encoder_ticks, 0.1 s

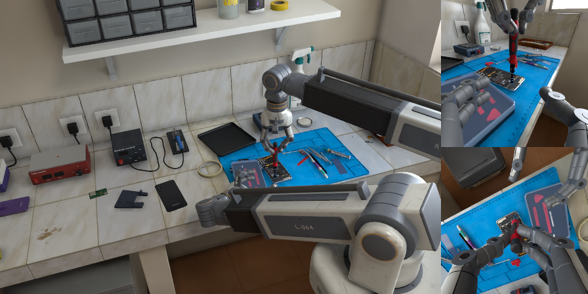R joints -34 94 212 0 -94 -33, 577 178 146, 0 -1 -100, 39 92 0, 6, tips 0 -13 145, 12 12 146, -12 9 146. L joints 38 62 85 76 -89 -28, 531 244 66, 52 -83 -22, -85 -53 0, 69, tips 0 44 145, 12 -42 147, -12 -43 147. Torso joints 663. Camera -360 583 896, 79 -19 -59, -28 -96 -7
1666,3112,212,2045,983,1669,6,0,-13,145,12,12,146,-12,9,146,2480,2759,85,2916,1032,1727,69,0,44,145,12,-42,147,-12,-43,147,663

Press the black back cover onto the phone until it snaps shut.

1664,3113,216,2045,978,1330,0,0,-5,142,12,4,144,-12,5,145,2480,2759,85,2916,1032,1727,70,0,44,145,12,-43,147,-12,-43,147,663
